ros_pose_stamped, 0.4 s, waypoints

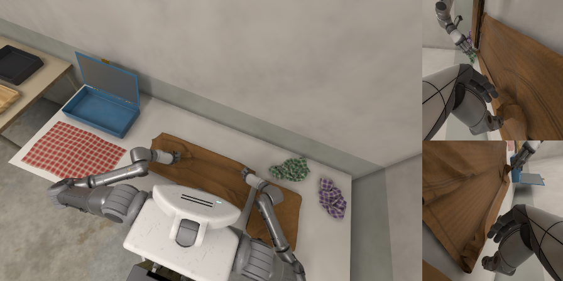R 515 -222 866, 70 0 -72, 0 100 0, 36, tips 14 25 134, 25 77 135, 7 77 135, -11 78 131. L 437 252 873, 70 0 -72, 0 100 0, 35, tips 14 -25 134, 25 -76 135, 7 -76 135, -11 -77 132. Base. Camera 15 3 1982, 48 6 -87, 36 -92 14
right_pose: {position: {x: 0.5153, y: -0.2225, z: 0.8659}, orientation: {x: 0.000, y: 0.926, z: -0.001, w: 0.377}}
right_gripper: {position: 0.0360}
right_thumb: {thumb_x: 0.0143, thumb_y: 0.0249, thumb_z: 0.1341}
right_index: {index_x: 0.0249, index_y: 0.0769, index_z: 0.1354}
right_middle: {middle_x: 0.0066, middle_y: 0.0772, middle_z: 0.1355}
right_ring: {ring_x: -0.0113, ring_y: 0.0777, ring_z: 0.1312}
left_pose: {position: {x: 0.4372, y: 0.2515, z: 0.8729}, orientation: {x: 0.001, y: 0.926, z: -0.001, w: 0.377}}
left_gripper: {position: 0.0348}
left_thumb: {thumb_x: 0.0144, thumb_y: -0.0253, thumb_z: 0.1340}
left_index: {index_x: 0.0250, index_y: -0.0763, index_z: 0.1354}
left_middle: {middle_x: 0.0067, middle_y: -0.0763, middle_z: 0.1352}
left_ring: {ring_x: -0.0114, ring_y: -0.0769, ring_z: 0.1315}
base: {forward: 0.0000, left: 0.0000, turn_left: 0.000}

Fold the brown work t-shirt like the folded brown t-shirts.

right_pose: {position: {x: 0.5198, y: -0.2217, z: 0.8878}, orientation: {x: 0.002, y: 0.962, z: 0.001, w: 0.274}}
right_gripper: {position: 0.0335}
right_thumb: {thumb_x: 0.0142, thumb_y: 0.0281, thumb_z: 0.1340}
right_index: {index_x: 0.0249, index_y: 0.0758, index_z: 0.1355}
right_middle: {middle_x: 0.0066, middle_y: 0.0771, middle_z: 0.1355}
right_ring: {ring_x: -0.0113, ring_y: 0.0766, ring_z: 0.1312}
left_pose: {position: {x: 0.4471, y: 0.2524, z: 0.8932}, orientation: {x: 0.000, y: 0.962, z: -0.001, w: 0.271}}
left_gripper: {position: 0.0331}
left_thumb: {thumb_x: 0.0142, thumb_y: -0.0282, thumb_z: 0.1340}
left_index: {index_x: 0.0250, index_y: -0.0753, index_z: 0.1354}
left_middle: {middle_x: 0.0067, middle_y: -0.0770, middle_z: 0.1352}
left_ring: {ring_x: -0.0114, ring_y: -0.0762, ring_z: 0.1315}
base: {forward: -0.0001, left: -0.0001, turn_left: 0.000}
